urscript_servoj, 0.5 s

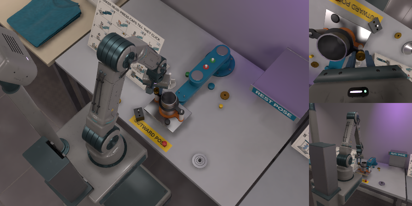R joints -5 18 2 135 -1 28 157, 402 36 146, -1 0 -100, -50 87 1, 27. Torso joints 563. Base. Camera -160 -522 1555, 32 33 -89, 68 -73 -3
servoj([-0.0795, 0.3145, 0.0271, 2.3546, -0.0138, 0.4821, 2.7409])
rq_move(192)
set_torso([0.563])
set_base([0.000, 0.000, 0.0000])

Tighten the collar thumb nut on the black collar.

servoj([-0.0745, 0.3158, 0.0328, 2.3530, -0.0184, 0.4825, 2.7197])
rq_move(157)
set_base([0.000, 0.000, 0.0001])
